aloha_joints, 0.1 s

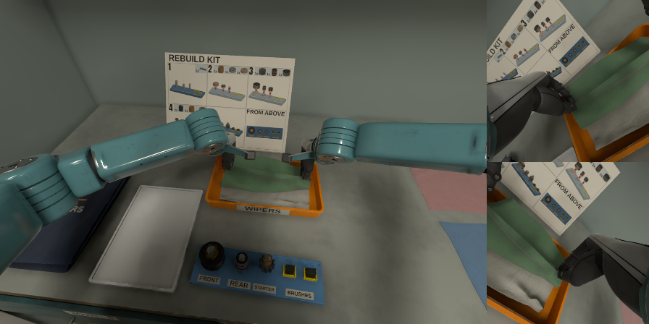R joints 98 25 -110 89 -129 58 -98, 603 -104 81, 0 0 -100, 100 0 0, 0, tips 15 34 124, 20 46 124, 5 47 124. L joints 74 26 -74 89 35 -75 63, 603 107 81, 1 0 -100, -100 0 -1, 0, tips 17 -45 125, 22 -59 125, 4 -47 126. Torso joints 282. Base. Head 7 45. Camera 159 10 540, 71 9 -70, 12 -99 0
[1.283, 0.452, -1.294, 1.559, 0.608, -1.317, 1.096, 0.00, 0.017, -0.045, 0.125, 0.022, -0.059, 0.125, 0.004, -0.047, 0.126, 1.717, 0.433, -1.919, 1.552, -2.253, 1.018, -1.715, 0.00, 0.015, 0.034, 0.124, 0.020, 0.046, 0.124, 0.005, 0.047, 0.124, 0.282, 0.000, 0.000, 0.000, 0.121, 0.779]

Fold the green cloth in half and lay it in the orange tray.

[1.241, 0.478, -1.307, 1.627, 0.570, -1.329, 1.140, 0.00, 0.016, -0.055, 0.121, 0.021, -0.054, 0.123, 0.005, -0.043, 0.124, 1.694, 0.453, -1.934, 1.621, -2.313, 1.038, -1.648, 0.00, 0.016, 0.043, 0.121, 0.020, 0.041, 0.122, 0.005, 0.045, 0.123, 0.282, 0.000, 0.000, 0.000, 0.123, 0.779]
